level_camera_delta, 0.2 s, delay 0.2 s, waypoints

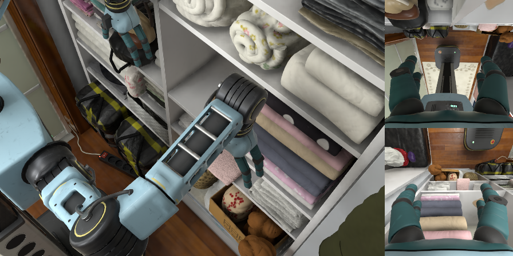R 77 778 390, 0 100 0, -69 0 72, 112, tips 19 -66 131, 19 66 131, -19 66 131, -19 -66 131. L -175 787 722, 0 100 0, 69 0 -72, 112, tips 19 66 131, 19 -66 131, -19 -66 131, -19 66 131. Camera 1257, -1 86 51, 100 1 0

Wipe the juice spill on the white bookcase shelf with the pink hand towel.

R505515505500500500491t500507502i500490503m500490503r500510503
